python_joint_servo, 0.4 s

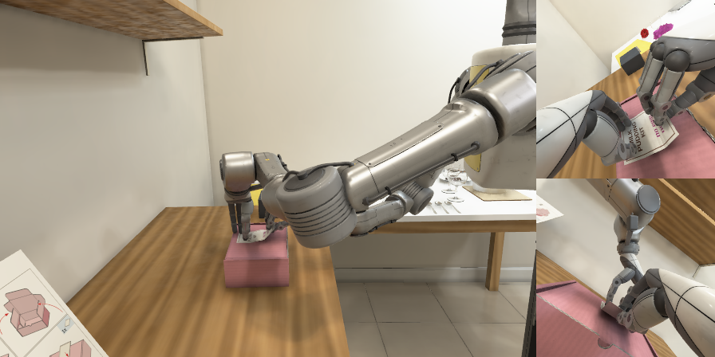R joints 22 17 -59 102 -47 -51 75, 602 55 106, 67 21 -71, 67 22 71, 0, tips 17 43 134, 24 55 135, 7 55 135, -11 51 130. L joints 54 42 -59 97 68 -54 -2, 673 77 91, 1 0 -100, -47 88 -1, 30, tips 15 -28 134, 25 -75 135, 7 -74 135, -11 -75 131. Torso joints 795. Base. Camera 265 968 489, 34 -91 -25, -94 -34 -5
right.servo_j([0.389, 0.296, -1.034, 1.773, -0.813, -0.894, 1.303])
right.gripper.move(0.000)
right.move_thumb(0.017, 0.043, 0.134)
right.move_index(0.024, 0.055, 0.135)
right.move_middle(0.007, 0.055, 0.135)
right.move_ring(-0.011, 0.051, 0.130)
left.servo_j([0.942, 0.724, -1.025, 1.701, 1.182, -0.942, -0.032])
left.gripper.move(0.030)
left.move_thumb(0.015, -0.028, 0.134)
left.move_index(0.025, -0.075, 0.135)
left.move_middle(0.007, -0.074, 0.135)
left.move_ring(-0.011, -0.075, 0.131)
torso.move(0.795)
base.move(0.000, 0.000, 0.000)

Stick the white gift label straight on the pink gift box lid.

right.servo_j([0.395, 0.294, -1.032, 1.777, -0.802, -0.900, 1.294])
right.move_thumb(0.017, 0.042, 0.134)
right.move_index(0.025, 0.056, 0.135)
right.move_middle(0.007, 0.056, 0.135)
right.move_ring(-0.011, 0.052, 0.130)
left.servo_j([0.938, 0.722, -1.029, 1.693, 1.183, -0.938, -0.039])
left.gripper.move(0.042)
left.move_thumb(0.013, -0.019, 0.134)
left.move_index(0.025, -0.077, 0.136)
left.move_middle(0.007, -0.078, 0.136)
left.move_ring(-0.011, -0.074, 0.131)
